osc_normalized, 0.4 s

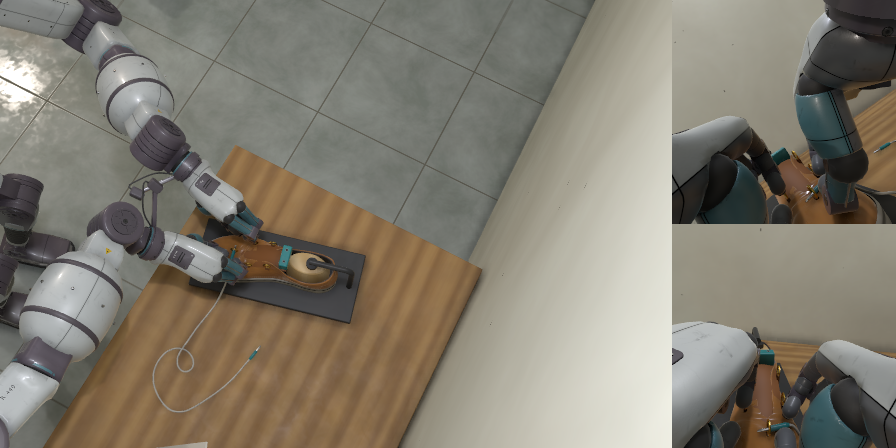R 714 -63 68, 41 31 -86, 84 -49 22, 3, tips 25 41 134, 27 76 136, 9 54 92. L 733 -9 77, 52 -23 -82, -75 34 -57, 3, tips 24 -41 133, 27 -75 135, 9 -54 93. Base. Camera 935 -516 1613, -2 35 -94, 98 19 5

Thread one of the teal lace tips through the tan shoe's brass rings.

[0.000, 0.000, 0.000, 0.000, 0.000, 0.000, 1.00, -0.006, 0.024, 0.000, 0.004, -0.044, 0.000, 0.000, 0.000, 0.000, 0.000, 0.000, 0.000, 0.000, 0.000, 0.000, 0.94, 0.000, 0.000, 0.000, 0.000, 0.000, 0.000, 0.000, 0.000, 0.000, 0.000, 0.000, 0.000]
